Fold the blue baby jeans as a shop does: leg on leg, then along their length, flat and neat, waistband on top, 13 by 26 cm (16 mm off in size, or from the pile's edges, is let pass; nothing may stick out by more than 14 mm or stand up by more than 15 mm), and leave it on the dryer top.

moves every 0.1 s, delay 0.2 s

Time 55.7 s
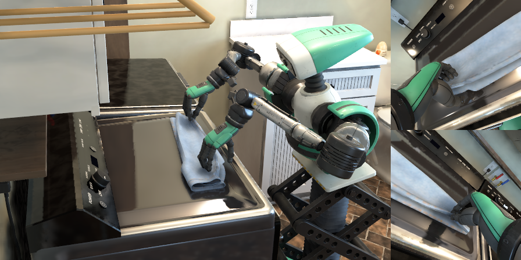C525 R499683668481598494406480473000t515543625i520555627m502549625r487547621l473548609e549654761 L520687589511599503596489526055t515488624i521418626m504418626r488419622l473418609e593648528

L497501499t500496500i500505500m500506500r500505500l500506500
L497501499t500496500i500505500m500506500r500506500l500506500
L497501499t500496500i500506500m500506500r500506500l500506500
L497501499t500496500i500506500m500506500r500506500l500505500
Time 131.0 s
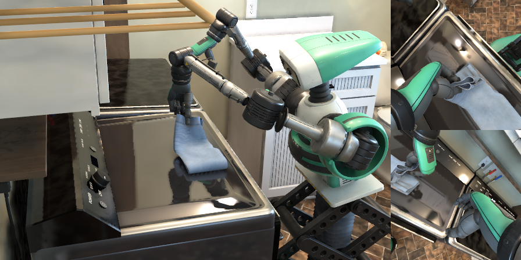C525 R506649688501600501404501473068t515505624i521588625m504588626r488589622l472590609e563658746 L496672630511586450517448416000t515465626i525450626m507450627r490457556l478458551e551639579

L500512502498501500500
L500511502
L500509501498500499500
L500509501
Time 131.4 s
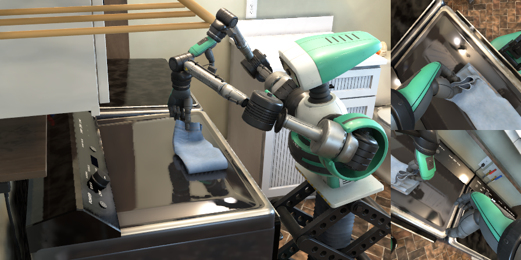C525 R506650688501600501404502473068t515505624i521588625m504588626r488589622l472590609e563659746 L495678631511584447516446417000t515465626i525450626m507450626r490457556l478458551e550640580

L500508501
L500507501499500500500
hold
hold
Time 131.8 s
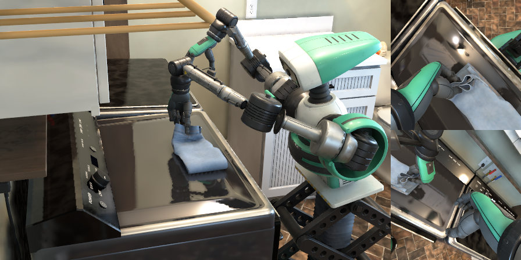C525 R506649688501600501404501473068t515505624i521588625m504588626r488589622l472590609e563658746 L495682631511583446516444418000t515465626i525450626m507450626r490457556l478458551e550642581

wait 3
L500500499
hold
L500500499
hold
hold
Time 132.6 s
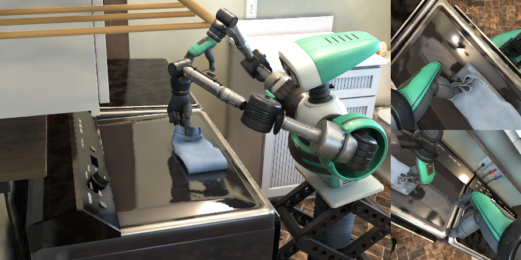C525 R506649688501600501404501473068t515505624i521588625m504588626r488589622l472590609e563658746 L495683631511583445516444419000t515465626i525450626m507450626r490457556l478458551e550642581

L500499500502500500500t504463483i495513494m498515490
L500498502503500501500t502485494i499497500m500498497r500500503l500500502
L500498502504500501500t501511499i501477501m500479499r500504506l501503505
L500498503504500501500t501524499i501475500m500474500r500503508l501503507
L500498503504500501500t500528499i499478498m499477499
L500498503504500501500t500516499i499487498m500486499r500500504l500500504
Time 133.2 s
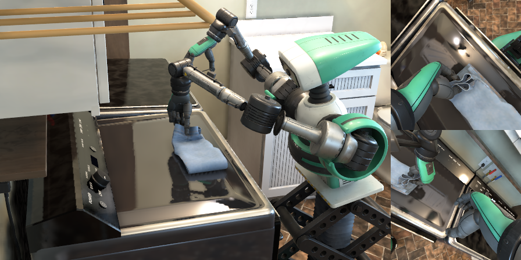C525 R506649687501600501404501473068t515505624i521588625m504588626r488589622l472590609e563658746 L495682632511585448516447417006t515463624i524442627m507442625r490458559l478459553e549642579

L499498502504500501500t500504500i500495500m500495500
L500498503504500501500i500498500
L500498503505500501500
L500498503505500500500t500499500m500501500
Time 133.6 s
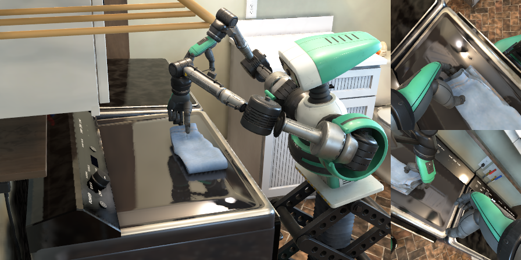C525 R506649688501600501404501473068t515505624i521588625m504588626r488589622l472590609e563658746 L495682633509587452517452414054t515488624i524420625m506419625r490460565l478461559e549642577

L500499502504500500500
L500499503504500501500
L499498503504500501500
L499498502504500501500
